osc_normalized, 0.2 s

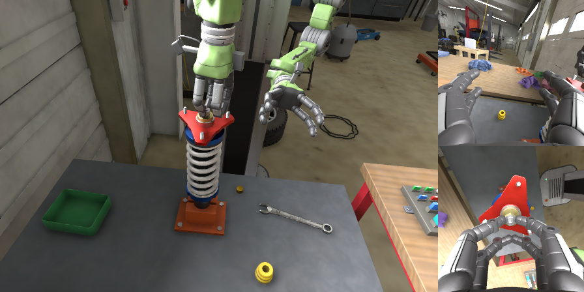R 591 -50 407, 0 0 -100, -98 18 0, 13, tips 19 -15 146, 18 14 146, -18 7 142, -18 -4 142. L 531 130 371, 100 8 -1, 8 -98 17, 109, tips 18 62 146, 18 -62 146, -18 -62 147, -18 62 147. Base. Camera 1073 20 726, -75 -8 -65, -16 98 6

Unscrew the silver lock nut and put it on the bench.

[-0.040, -0.010, 0.001, -0.004, 0.000, 0.652, 0.99, 0.000, 0.000, 0.000, 0.000, 0.000, 0.000, 0.000, 0.000, 0.000, 0.000, 0.000, 0.000, 0.000, 0.000, 0.000, 0.000, 0.000, 0.000, -0.72, 0.000, 0.000, 0.000, 0.000, 0.000, 0.000, 0.000, 0.000, 0.000, 0.000, 0.000, 0.000, 0.000, 0.000, 0.000]
